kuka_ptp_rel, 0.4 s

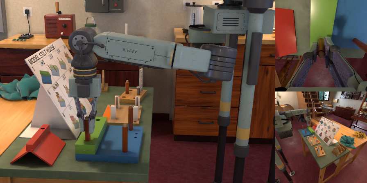R joints -89 98 81 96 81 98 82, 621 339 99, -1 0 -100, -100 1 1, 13. Torso joints 618. Base. Camera 485 1316 510, -1 -95 -30, -100 1 1

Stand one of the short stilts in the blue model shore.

PTP_REL {A1 -0.05, A2 -0.60, A3 0.70, A4 0.36, A5 0.65, A6 -0.67, A7 -0.13}
GRIP(6.5)
